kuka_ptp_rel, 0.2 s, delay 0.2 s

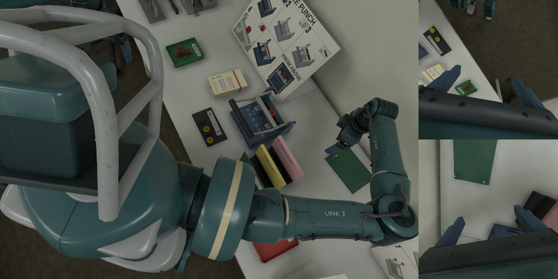R joints 68 78 -79 80 -89 76 -72, 429 -528 945, 4 6 -100, -95 30 -2, 104. L joints 101 53 -80 120 106 -103 70, 368 196 1148, 0 0 -100, 0 100 0, 110. Torso joints 465. Base. Camera -34 -181 1745, 37 6 -93, 29 -95 5

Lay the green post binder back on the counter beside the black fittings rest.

R: PTP_REL {A1 -1.36, A2 -3.39, A3 0.24, A4 -10.18, A5 1.67, A6 -1.28, A7 0.57}
